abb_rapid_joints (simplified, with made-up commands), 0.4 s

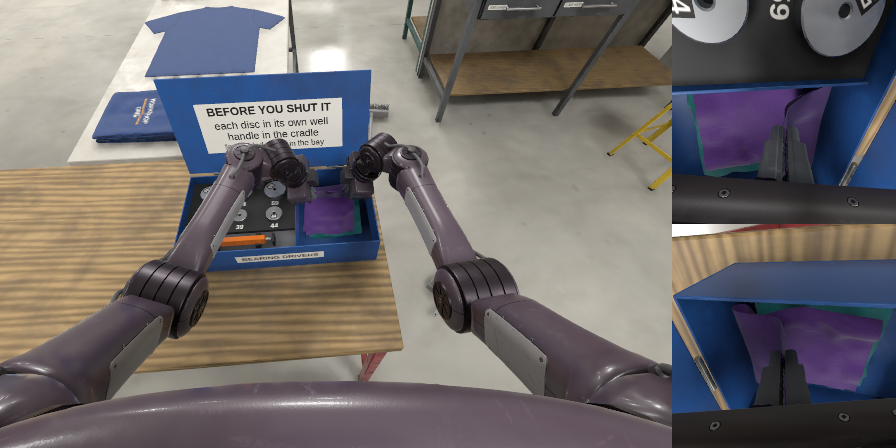R joints 41 -6 -8 45 -35 -63 -53, 670 -31 95, 26 29 -92, -95 -8 -29, 2. L joints 40 4 -19 51 -47 -56 -25, 662 66 95, 30 -25 -92, 95 8 29, 2. Torso joints 909. Base. Head 0 56. Camera 130 0 748, 55 0 -83, 0 -100 0
T_ROB_R: MoveAbsJ [40.7,-5.7,-8.1,44.9,-35.1,-63.0,-52.5], v10, fine, tool0;
T_ROB_R: g_MoveTo 2.2;
T_ROB_L: MoveAbsJ [39.7,3.6,-19.0,51.2,-47.2,-56.4,-25.2], v10, fine, tool0;
T_ROB_L: g_MoveTo 2.2;
Set_torso [909.3];
Set_base [0.0,0.0,0.0];
Set_head [-0.1,56.1];

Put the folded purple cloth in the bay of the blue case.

T_ROB_R: MoveAbsJ [36.2,-6.0,-6.5,49.1,-38.4,-66.8,-49.9], v100, fine, tool0;
T_ROB_R: g_MoveTo 0.1;
T_ROB_L: MoveAbsJ [36.2,3.3,-16.8,53.6,-51.6,-59.2,-22.0], v100, fine, tool0;
T_ROB_L: g_MoveTo 0.0;
Set_base [0.0,0.1,0.0];
